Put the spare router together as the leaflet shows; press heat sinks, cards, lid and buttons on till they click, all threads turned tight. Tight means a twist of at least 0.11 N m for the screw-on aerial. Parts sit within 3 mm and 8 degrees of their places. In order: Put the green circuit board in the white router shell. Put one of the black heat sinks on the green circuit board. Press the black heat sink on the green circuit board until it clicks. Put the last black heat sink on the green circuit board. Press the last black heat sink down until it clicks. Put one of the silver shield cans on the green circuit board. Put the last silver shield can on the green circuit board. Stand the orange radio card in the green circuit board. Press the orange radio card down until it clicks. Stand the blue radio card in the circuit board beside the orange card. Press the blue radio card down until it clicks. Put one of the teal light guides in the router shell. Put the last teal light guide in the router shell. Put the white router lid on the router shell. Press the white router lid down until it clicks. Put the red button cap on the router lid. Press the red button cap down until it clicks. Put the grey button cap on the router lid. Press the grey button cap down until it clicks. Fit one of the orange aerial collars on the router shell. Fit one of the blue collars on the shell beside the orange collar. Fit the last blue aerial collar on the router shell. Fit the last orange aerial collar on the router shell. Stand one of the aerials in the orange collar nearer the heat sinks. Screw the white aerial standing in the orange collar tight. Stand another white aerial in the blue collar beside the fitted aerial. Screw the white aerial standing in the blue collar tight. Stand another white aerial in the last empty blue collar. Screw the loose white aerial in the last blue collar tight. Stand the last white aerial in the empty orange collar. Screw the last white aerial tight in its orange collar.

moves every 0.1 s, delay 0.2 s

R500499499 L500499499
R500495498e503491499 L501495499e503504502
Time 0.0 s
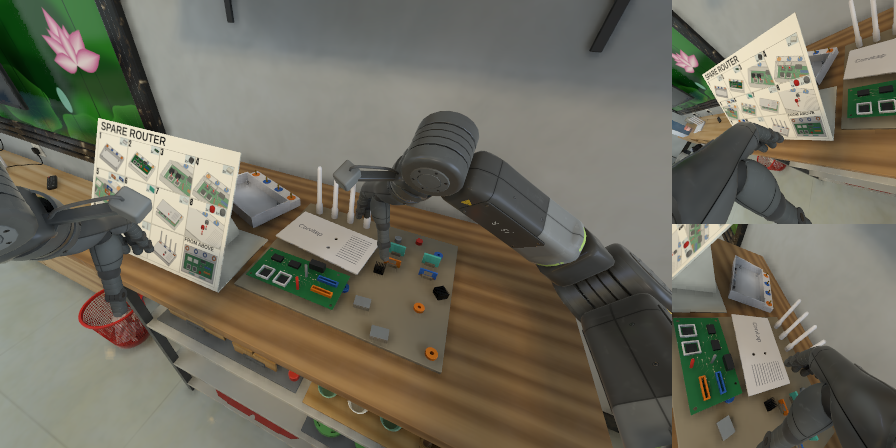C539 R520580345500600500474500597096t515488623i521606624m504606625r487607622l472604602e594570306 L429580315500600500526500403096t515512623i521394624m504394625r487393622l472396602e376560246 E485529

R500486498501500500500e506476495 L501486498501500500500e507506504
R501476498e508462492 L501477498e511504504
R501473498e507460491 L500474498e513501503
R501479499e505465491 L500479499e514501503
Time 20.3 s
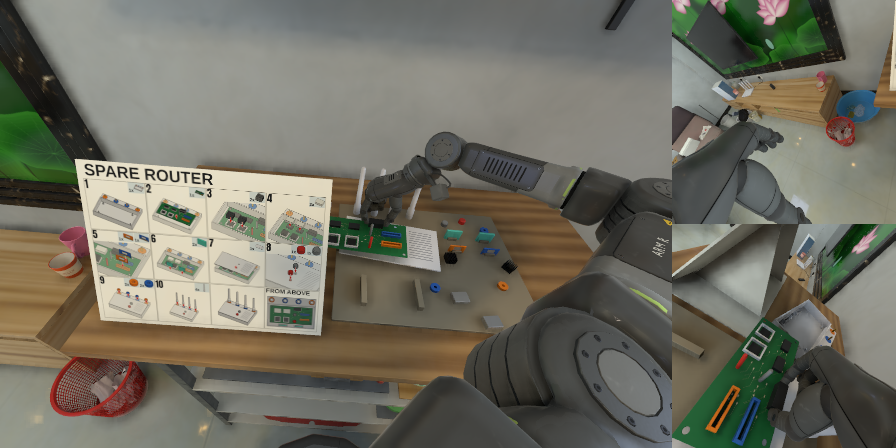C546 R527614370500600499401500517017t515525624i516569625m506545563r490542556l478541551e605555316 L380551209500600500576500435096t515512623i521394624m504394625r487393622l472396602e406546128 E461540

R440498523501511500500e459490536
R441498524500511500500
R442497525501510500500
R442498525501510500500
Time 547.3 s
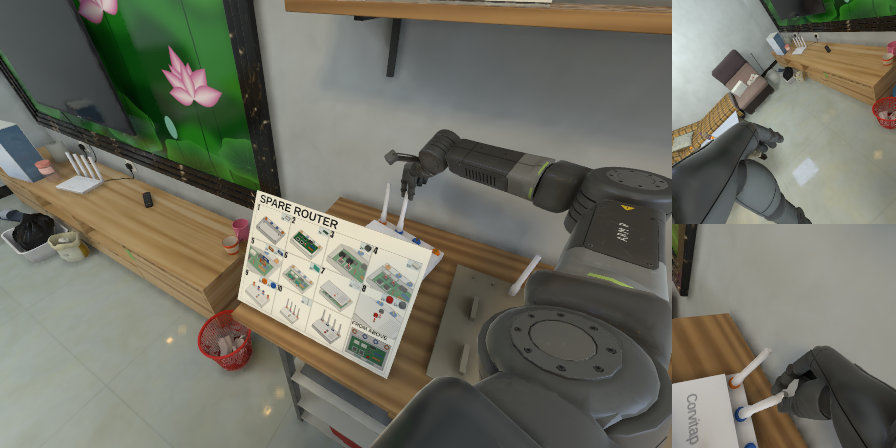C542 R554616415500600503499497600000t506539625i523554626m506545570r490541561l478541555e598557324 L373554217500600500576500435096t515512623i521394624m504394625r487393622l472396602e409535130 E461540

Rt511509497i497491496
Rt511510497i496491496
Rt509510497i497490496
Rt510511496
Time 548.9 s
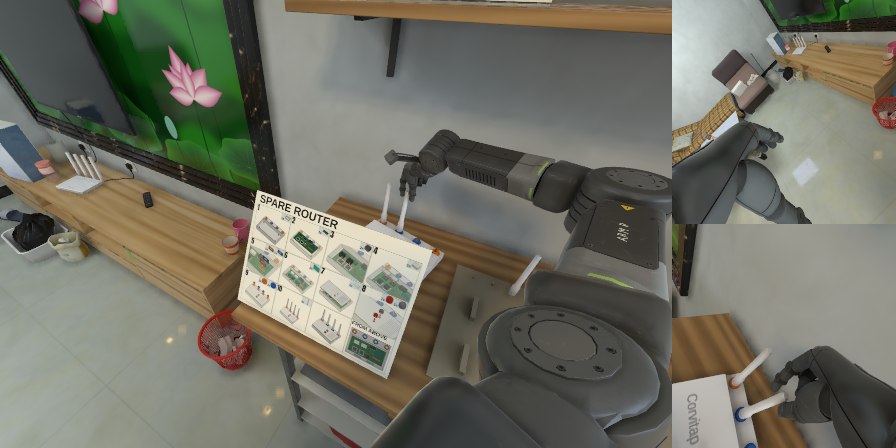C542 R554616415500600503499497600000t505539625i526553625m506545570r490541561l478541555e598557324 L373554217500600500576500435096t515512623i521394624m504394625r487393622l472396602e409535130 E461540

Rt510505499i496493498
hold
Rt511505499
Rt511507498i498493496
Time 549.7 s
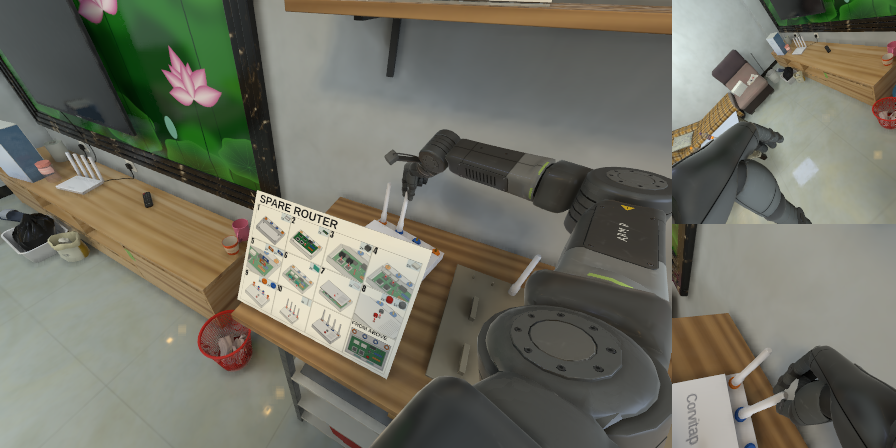C542 R554616415500600503499497600000t509538625i520555626m506545570r490541561l478541555e598557324 L373554217500600500576500435096t515512623i521394624m504394625r487393622l472396602e409535130 E461540

Rt510512496
Rt506498500i498502500
Rt505495500i499505500
Ri499505500
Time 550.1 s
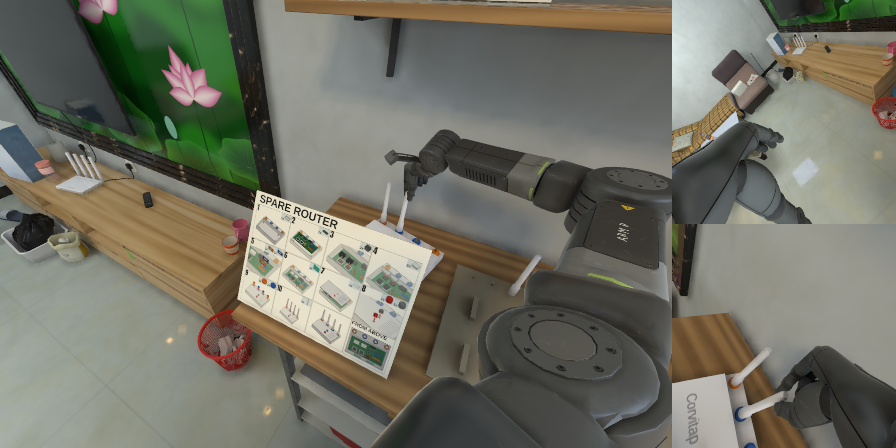C542 R554616415500600503499497600000t512535625i516557626m506545570r490541561l478541555e598557324 L373554217500600500576500435096t515512623i521394624m504394625r487393622l472396602e409535130 E461540

Rt499497500i502503500
Rt492501500i507500500
Rt489504500i511496500
Rt490507500i509495500
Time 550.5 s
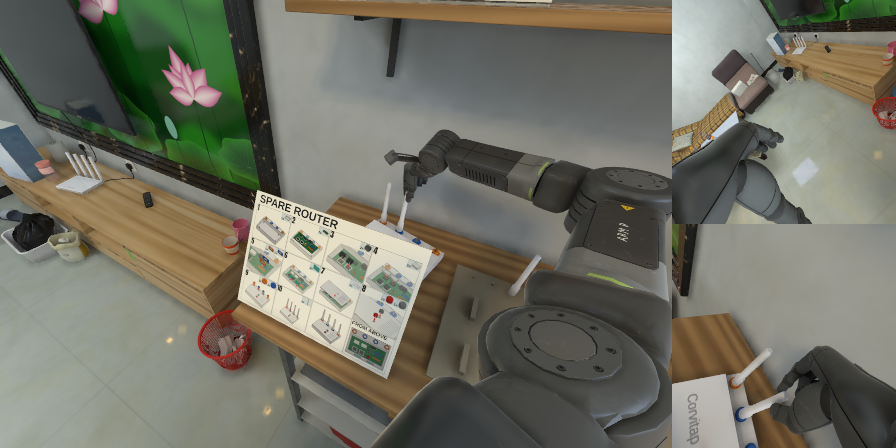C542 R554616414500600503499497600006t510532625i520560626m506545570r490541561l478541555e598557324 L373554217500600500576500435096t515512623i521394624m504394625r487393622l472396602e409535130 E461540

Rt497508500i503493499
Rt505510499i497491498
Rt511512498i495488496
Rt512507499i496492498
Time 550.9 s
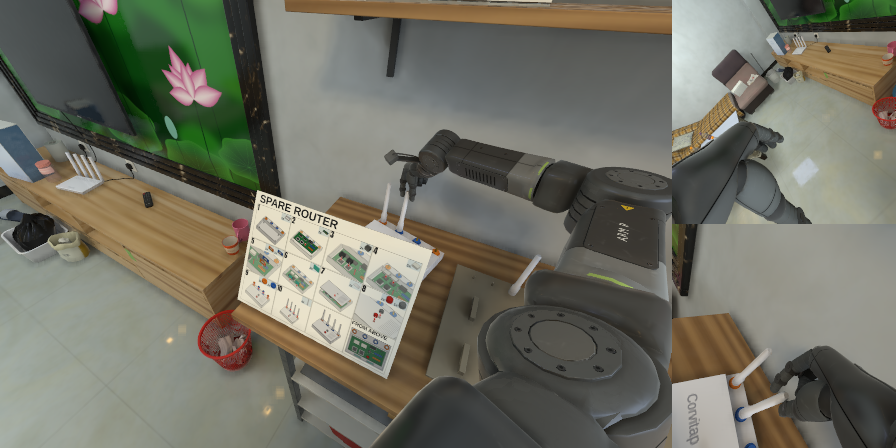C542 R554616414500600503499497600000t505539625i525553625m506545570r490541561l478541555e598557324 L373554217500600500576500435096t515512623i521394624m504394625r487393622l472396602e409535130 E461540

hold
Ri496493497
Rt511508498i496492496
Rt511509497
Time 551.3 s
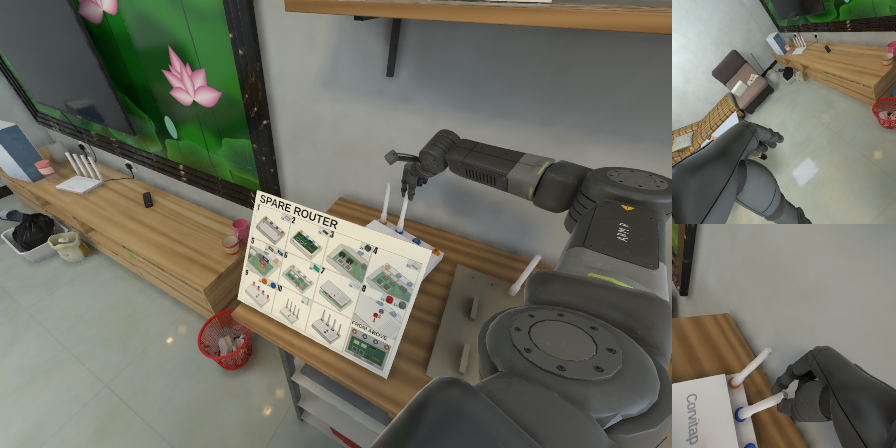C542 R554616415500600503499497600000t507539625i523553626m506545570r490541561l478541555e598557324 L373554217500600500576500435096t515512623i521394624m504394625r487393622l472396602e409535130 E461540

Ri497491496
Rt510510496i497490496
hold
hold
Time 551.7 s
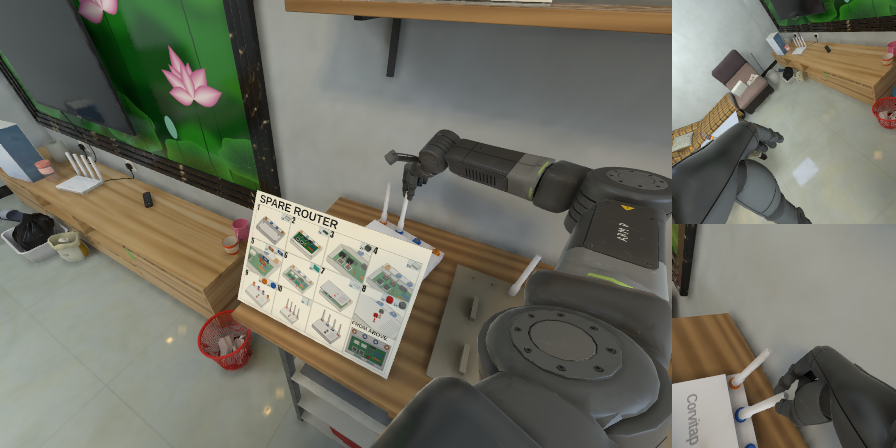C542 R554616415500600503499497600000t510538625i518555626m506545570r490541561l478541555e598557324 L373554217500600500576500435096t515512623i521394624m504394625r487393622l472396602e409535130 E461540

Rt504499500i499502500
Rt504497500i500504500
Rt503495500i499506500
Rt501497500i501504500
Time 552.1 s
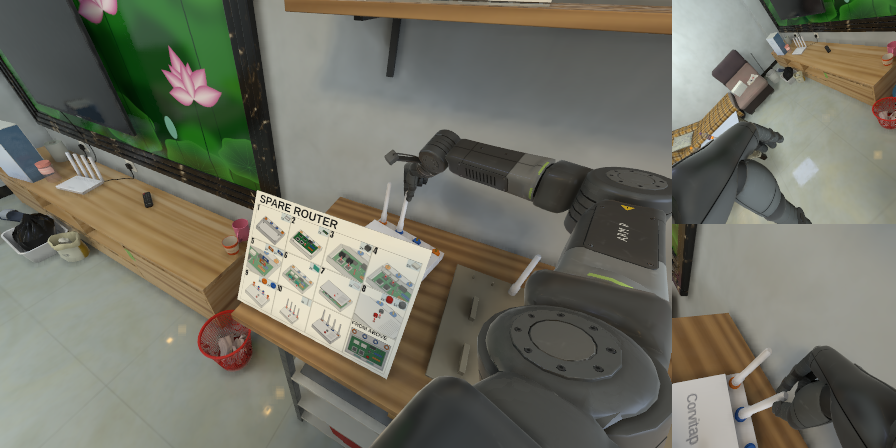C542 R554616414500600503499497600003t514534625i516558626m506545570r490541561l478541555e598557324 L373554217500600500576500435096t515512623i521394624m504394625r487393622l472396602e409535130 E461540

Rt494500500i505502500
Rt489503500i509497500
Rt489506500i510494500
Rt494507500i506493500
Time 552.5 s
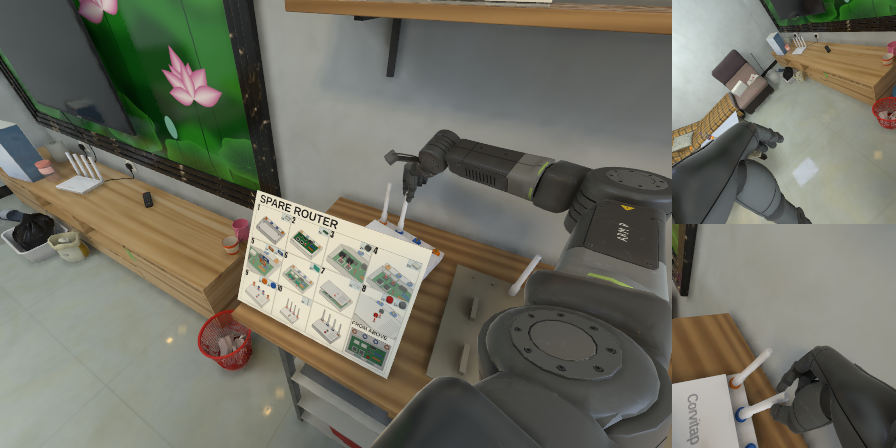C542 R554616414500600503499497600005t507533625i523560626m506545570r490541561l478541555e598557324 L373554217500600500576500435096t515512623i521394624m504394625r487393622l472396602e409535130 E461540

Rt502509499i500492498
Rt509511499i495489497
Rt511511498i494489496
Rt511507499i496493498
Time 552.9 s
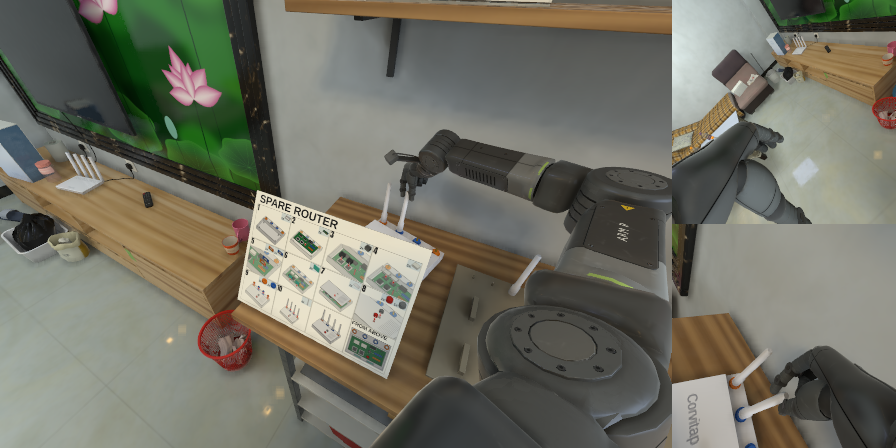C542 R554616414500600503499497600000t505539625i525552625m506545570r490541561l478541555e598557324 L373554217500600500576500435096t515512623i521394624m504394625r487393622l472396602e409535130 E461540

hold
Rt511508498i497493497
Rt511509497i497492496
Ri497492496
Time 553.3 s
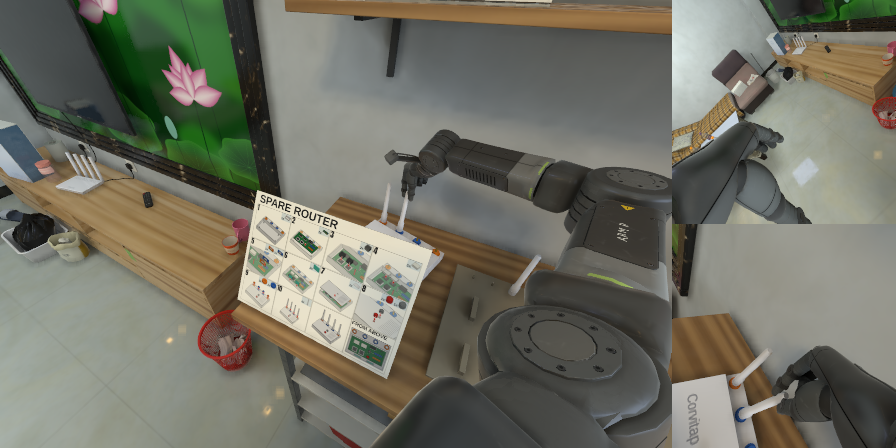C542 R554616415500600503499497600000t507538625i522553626m506545570r490541561l478541555e598557324 L373554217500600500576500435096t515512623i521394624m504394625r487393622l472396602e409535130 E461540

R499500500t511511496i497491496
Rt511513496i498490496
hold
Ri500489496
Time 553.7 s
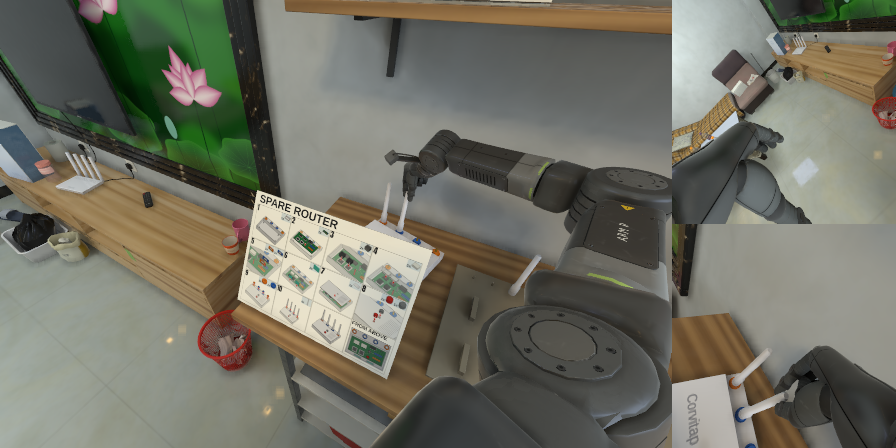C542 R554616414500600503499497600000t510535625i518555626m506545570r490541561l478541555e598557324 L373554217500600500576500435096t515512623i521394624m504394625r487393622l472396602e409535130 E461540

Rt505499500i498503500
Rt504496500i498506500
Rt502496500
Rt497498500i503503500
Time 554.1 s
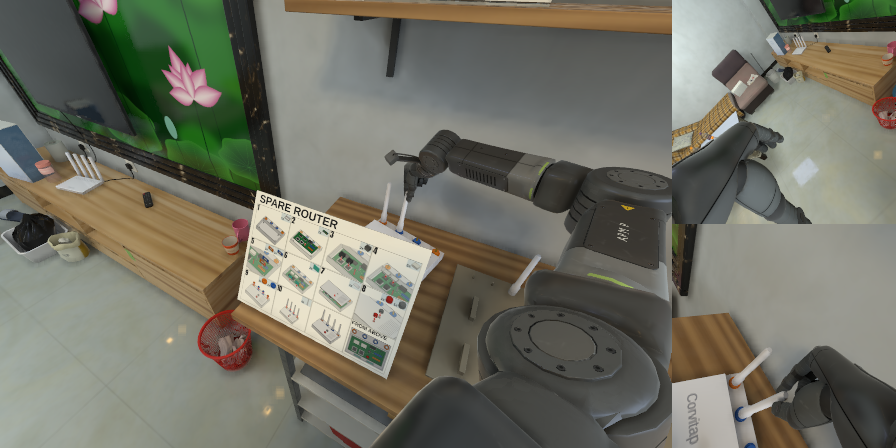C542 R554616414500600503499497600004t514533625i516558626m506545570r490541561l478541555e598557324 L373554217500600500576500435096t515512623i521394624m504394625r487393622l472396602e409535130 E461540

Rt491502500i508499500
Rt489505500i511495500
Rt492507500i508494500
Rt498508499i502493499
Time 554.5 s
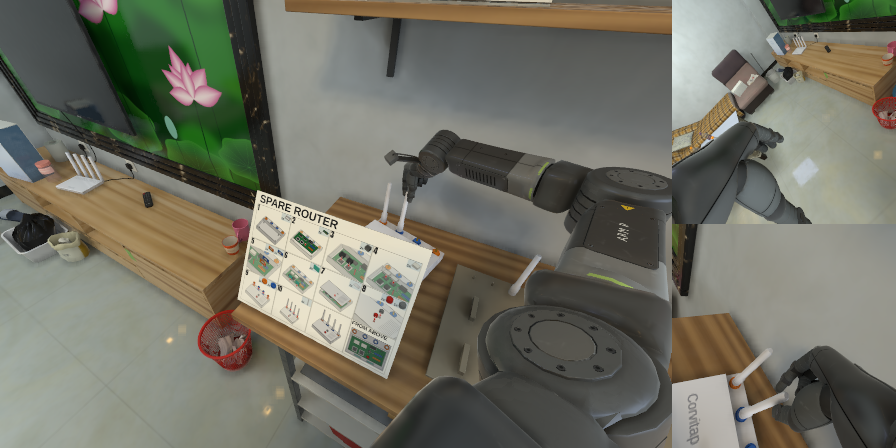C542 R554616414500600503499497600005t507533626i523559626m506545570r490541561l478541555e598557324 L373554217500600500576500435096t515512623i521394624m504394625r487393622l472396602e409535130 E461540

Rt506511499i496490498
Rt510512498i494488496
Rt512507499i496493498
hold
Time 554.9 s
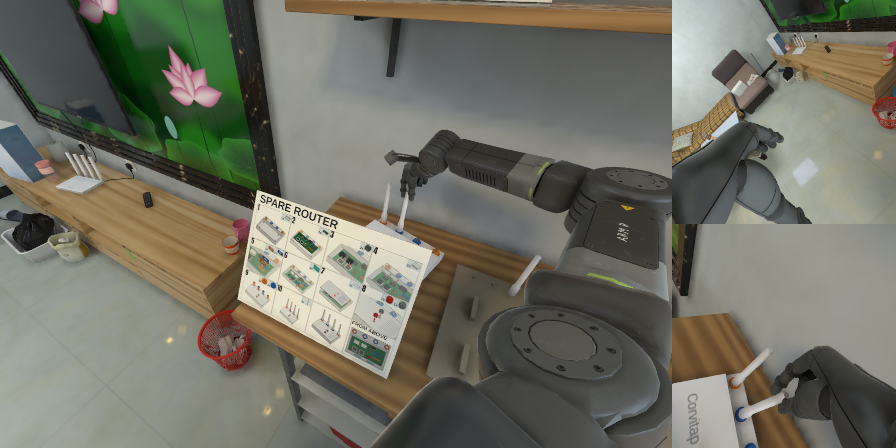C542 R554616414500600503499497600000t506540625i523553626m506545570r490541561l478541555e598557324 L373554217500600500576500435096t515512623i521394624m504394625r487393622l472396602e409535130 E461540

Ri497493497
Rt511509497i497492496
Ri497491496
Rt511511496i497490495
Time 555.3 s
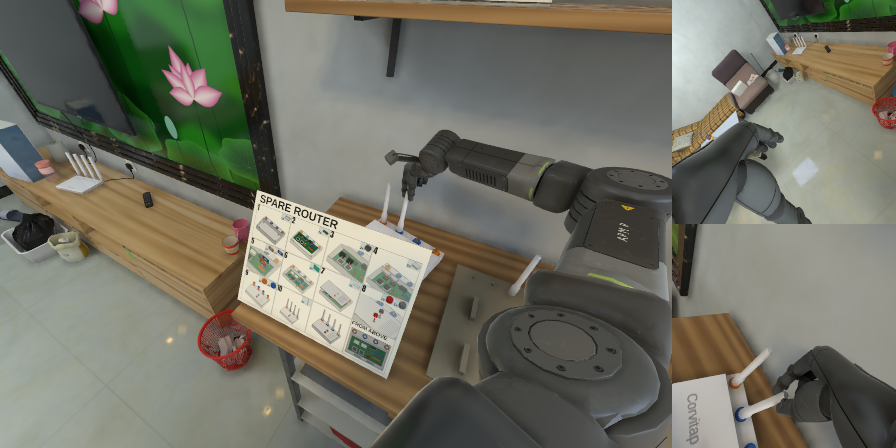C542 R554616414500600503499497600000t508537625i521554626m506545570r490541561l478541555e598557324 L373554217500600500576500435096t515512623i521394624m504394625r487393622l472396602e409535130 E461540

hold
Rt510513496
Ri500489496
Rt505500500i498502501
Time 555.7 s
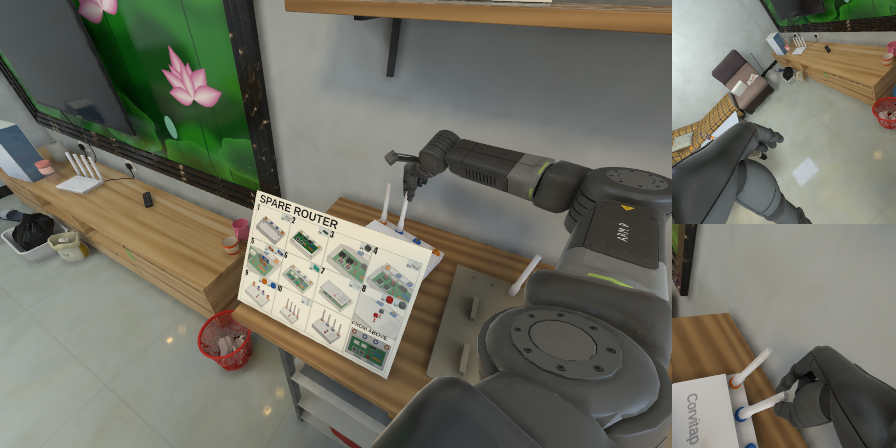C542 R554616414500600503499497600000t511535625i517556625m506545570r490541561l478541555e598557324 L373554217500600500576500435096t515512623i521394624m504394625r487393622l472396602e409535130 E461540

Rt505497500i499504501
Rt504496500i499505500
Rt500497499i501503499
Rt493500500i506501500
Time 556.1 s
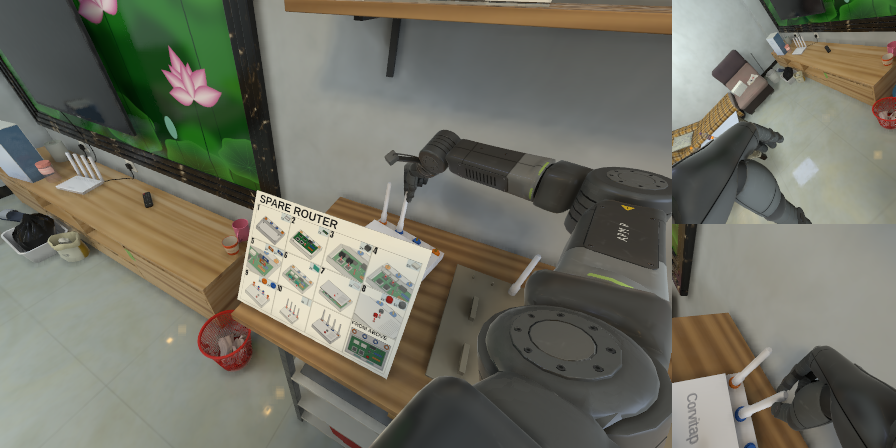C542 R554616414500600503499497600005t515532625i516559626m506545570r490541561l478541555e598557324 L373554217500600500576500435096t515512623i521394624m504394625r487393622l472396602e409535130 E461540

Rt489504500i510497500
Rt489507500i510495500
Rt495508499i505494499
Rt504509499i499492498
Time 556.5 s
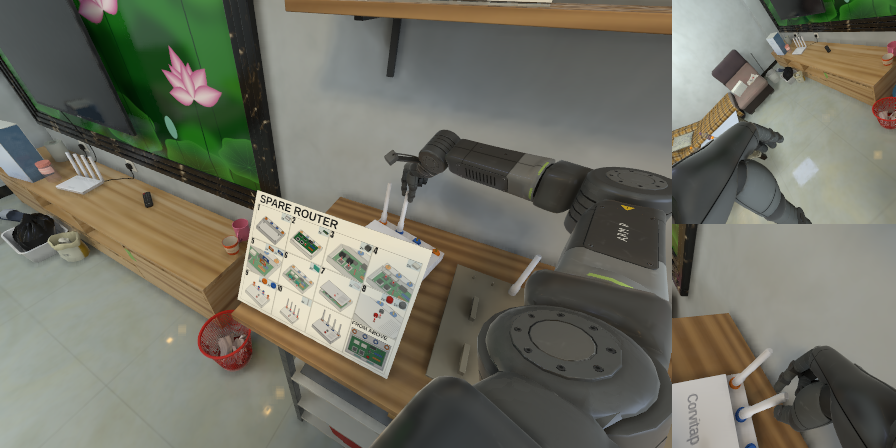C542 R554616414500600503499497600002t505534625i525558626m506545570r490541561l478541555e598557324 L373554217500600500576500435096t515512623i521394624m504394625r487393622l472396602e409535130 E461540

Rt510511499i495489497
Rt511510499i495489497
Rt511506499i496493498
Rt511506499
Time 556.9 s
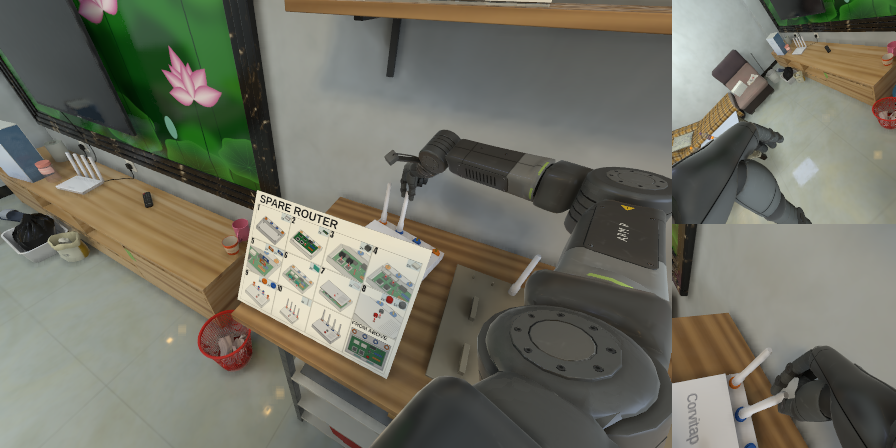C542 R554616414500600503499497600000t506540625i524552626m506545570r490541561l478541555e598557324 L373554217500600500576500435096t515512623i521394624m504394625r487393622l472396602e409535130 E461540

Rt511507498i496492496
Rt511509497
Rt512510497i497491496
Rt512511496i497491496
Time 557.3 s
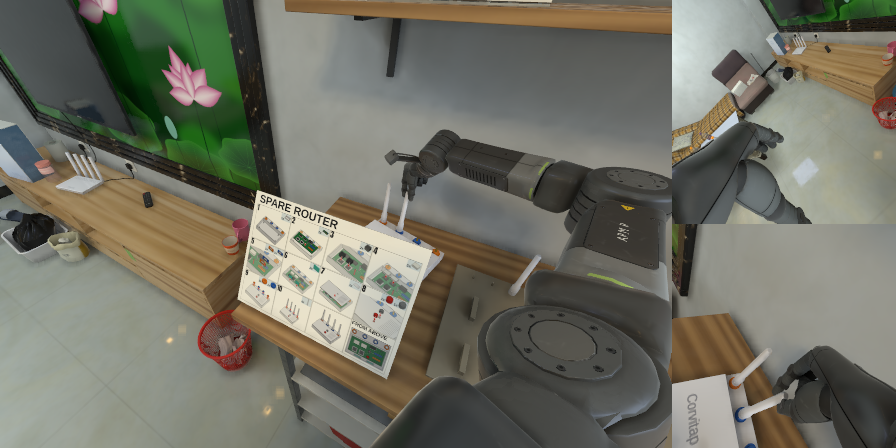C542 R554616414500600503499497600000t507538625i521554626m506545570r490541561l478541555e598557324 L373554217500600500576500435096t515512623i521394624m504394625r487393622l472396602e409535130 E461540

hold
Rt512512496
hold
Rt509508498i500494498
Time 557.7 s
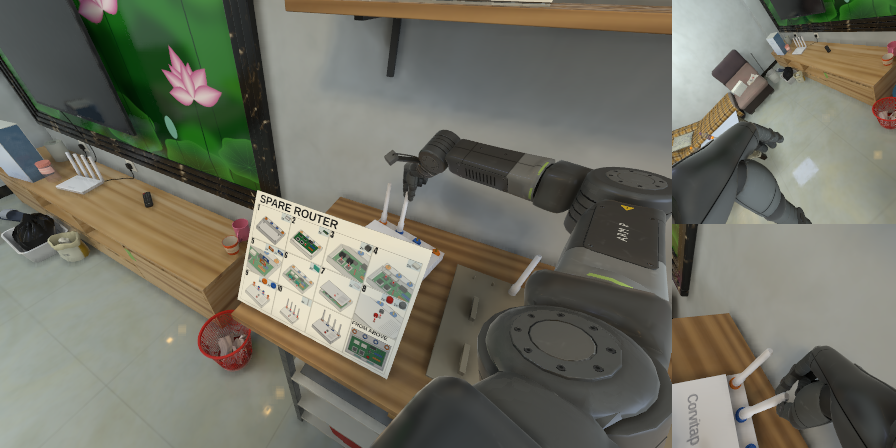C542 R554616414500600503499497600000t508536624i517555625m506545570r490541561l478541555e598557324 L373554217500600500576500435096t515512623i521394624m504394625r487393622l472396602e409535130 E461540

Rt509499500i499502500
Rt508494501i498507501
Ri499506500
hold
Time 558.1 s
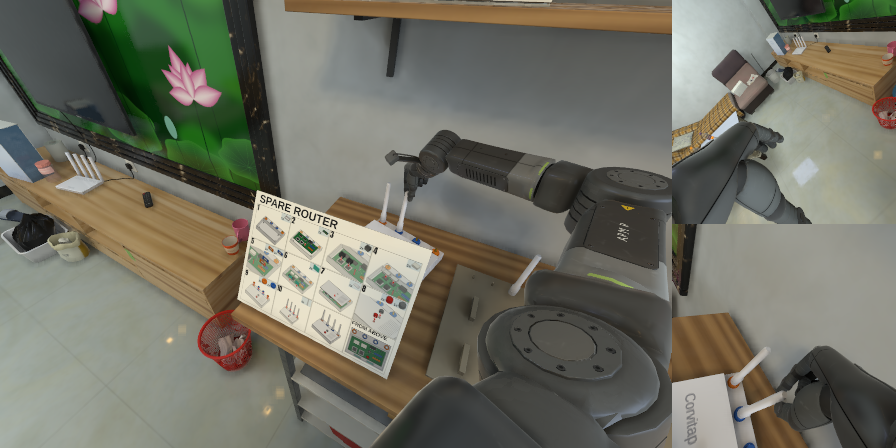C542 R554616414500600503499497600002t514534625i516558626m506545570r490541561l478541555e598557324 L373554217500600500576500435096t515512623i521394624m504394625r487393622l472396602e409535130 E461540

Rt499499500
Ri501501500
Rt501500500i500499500
Rt501500500i499500500m500500502r500500502l500500502
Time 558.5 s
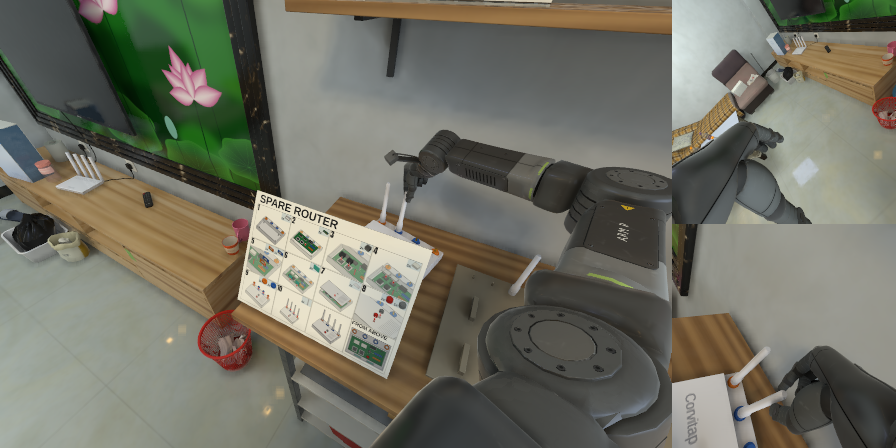C542 R554616414500600503499497600007t515531625i516562626m506545570r490541561l478541555e598557324 L373554217500600500576500435096t515512623i521394624m504394625r487393622l472396602e409535130 E461540

Rt500500499i499501500m500499504
Rm500499504r500500502
Rr500500502l500500502
R498500500501497497500t500496500i500505500
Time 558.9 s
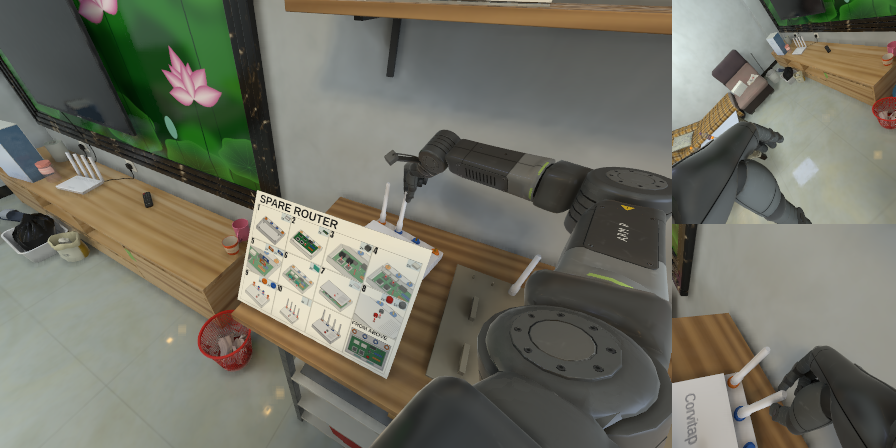C542 R554616414500600503499497600007t515531624i515562626m506544574r490541564l478540557e598557324 L373554217500600500576500435096t515512623i521394624m504394625r487393622l472396602e409535130 E461540

R497501499504491493500t500492500i500508500
R496503498508484487500r500499501l501499501
R496504497512478483500
R495505496513474480500r500499501
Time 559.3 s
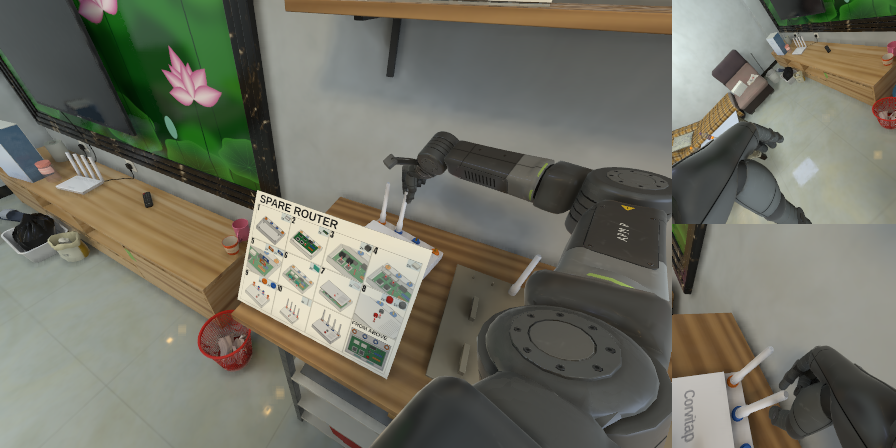C542 R553616414508599509489492599017t515525624i515569626m506544574r490541565l478540559e599557324 L373554217500600500576500435096t515512623i521394624m504394625r487393622l472396602e409535130 E461540

R496505495513473480500
R496505495514474480500
R496505495514474480500
R497505496514473479500
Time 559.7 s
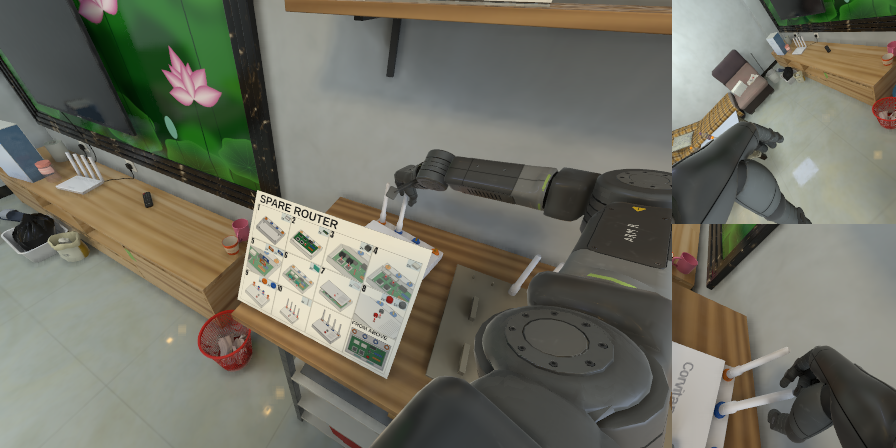C542 R553618413528589536447483583019t515523624i515570626m506544574r490540566l479539559e602556321 L373554217500600500576500435096t515512623i521394624m504394625r487393622l472396602e409535130 E461540

R497506496513473479500
R498507495513473479500
R498507496513474480500
R499515497512477482500
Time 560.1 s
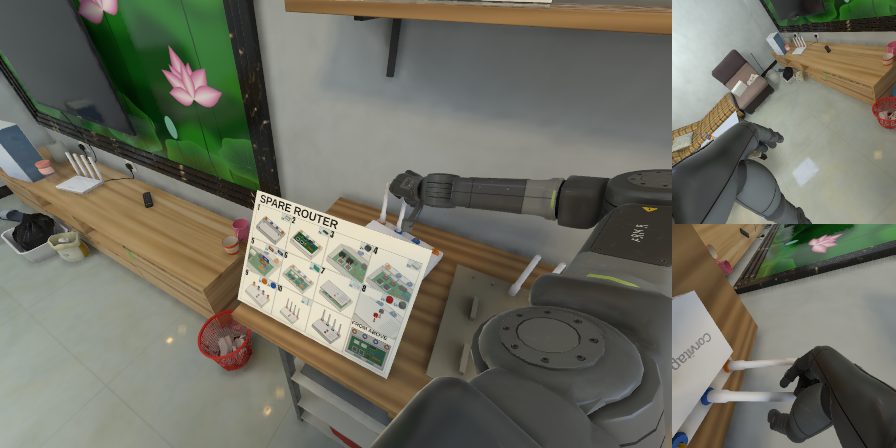C542 R552620412533570563417489555019t515523624i515570626m506544574r490540566l479539559e604554318 L373554217500600500576500435096t515512623i521394624m504394625r487393622l472396602e409535130 E461540

R499530499510482486500
R499545500507487490500
R499553501
R499549502501497498500
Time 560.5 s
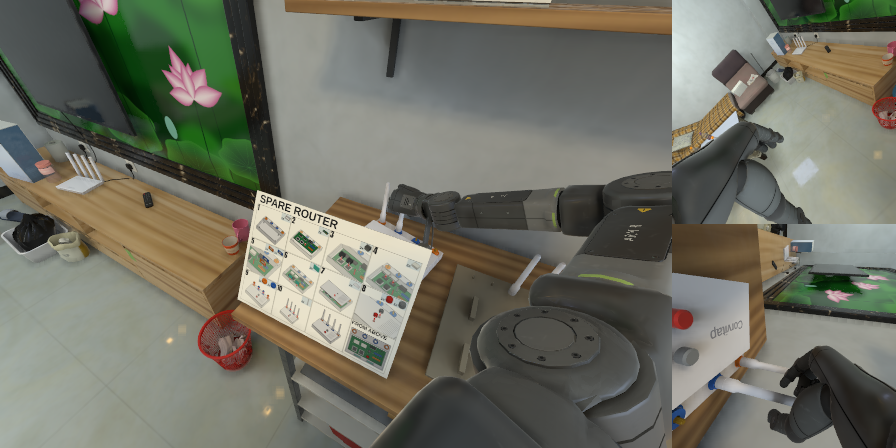C542 R552630412528557577407499536019t515523624i515570626m506544574r490540566l479539559e603556320 L373554217500600500576500435096t515512623i521394624m504394625r487393622l472396602e409535130 E461540

R499533503
R500517502
hold
R499501500
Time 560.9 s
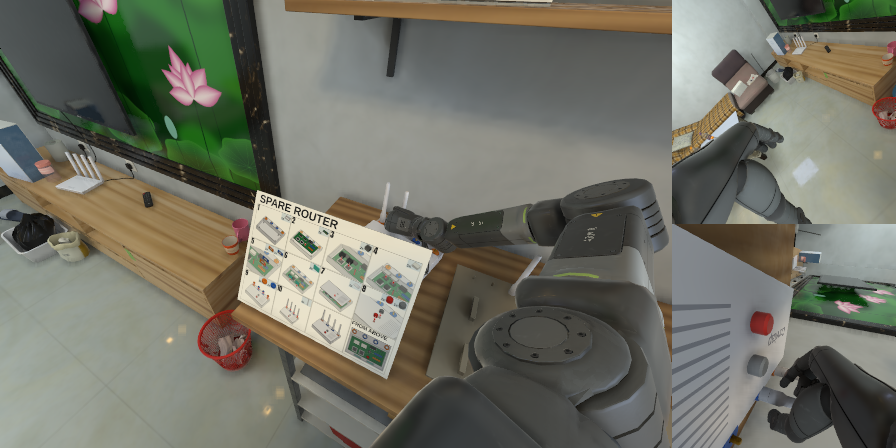C542 R552645413527556578406500533019t515523624i515570626m506544574r490540566l479539559e598562324 L373554217500600500576500435096t515512623i521394624m504394625r487393622l472396602e409535130 E461540

R499499501
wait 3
Rt500504501i500495500
hold
Rt500505500i500494500
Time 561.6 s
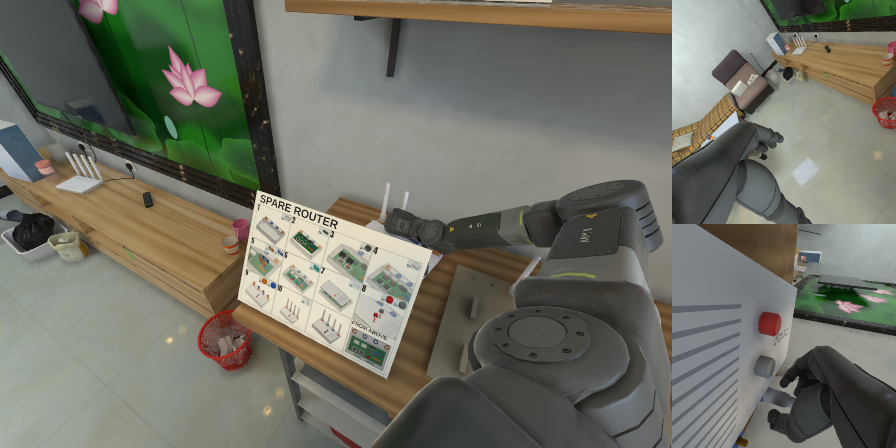C542 R552645413527556578406500533018t515524624i515569626m506544574r490540566l479539559e598563324 L373554217500600500576500435096t515512623i521394624m504394625r487393622l472396602e409535130 E461540

Rt500506500i500494500
Rt500506500i500494500
Rt500505500i500494500
Rt500502499i500498499
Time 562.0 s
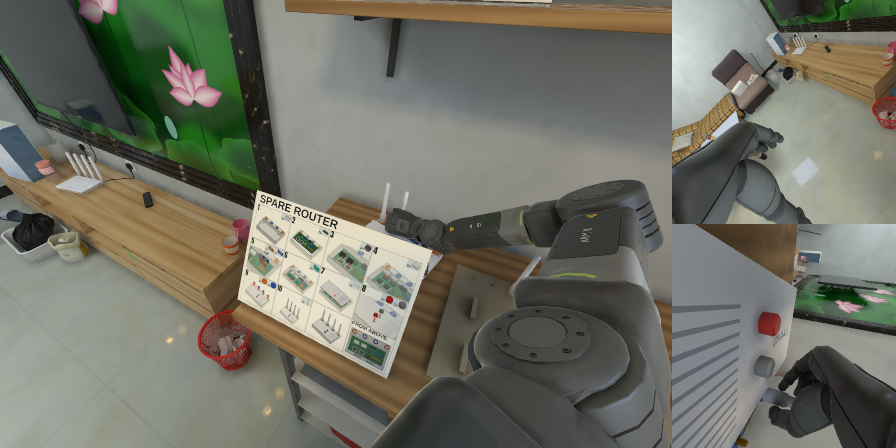C542 R552645413527556578406500533008t515530625i515562626m506544574r490540566l479539559e598563324 L373554217500600500576500435096t515512623i521394624m504394625r487393622l472396602e409535130 E461540

Rt501512496i502488496m500500499r500500499l500500499
Rt502523491i504477490m500500497r500500497l500500497
Rt503531486i506470485
Rt503530487m500500497r500500497l501500497
Rm500500497r500500497l501501498
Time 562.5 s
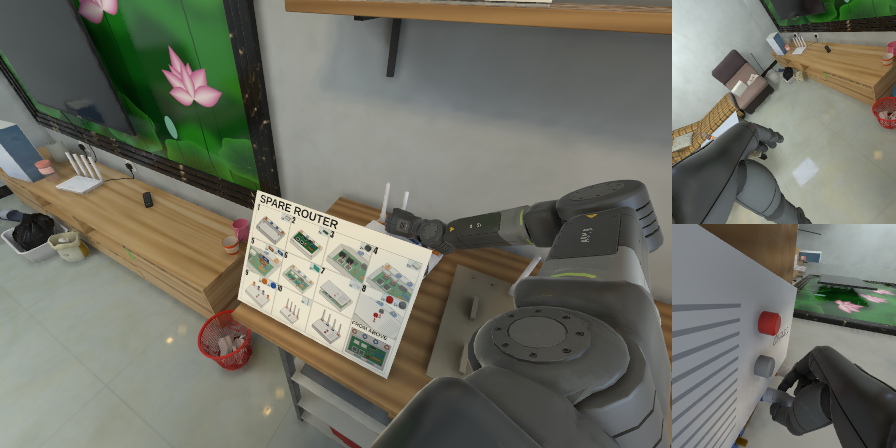C542 R552645413527556578406500533005t515532624i516560625m506544572r490540563l479539557e598563324 L373554217500600500576500435096t515512623i521394624m504394625r487393622l472396602e409535130 E461540

Rm500500497l501501498
Rm500500497r500500497l500500498
hold
R499499500500501499500m500500497r500501497l500500498
R498499501500507500500
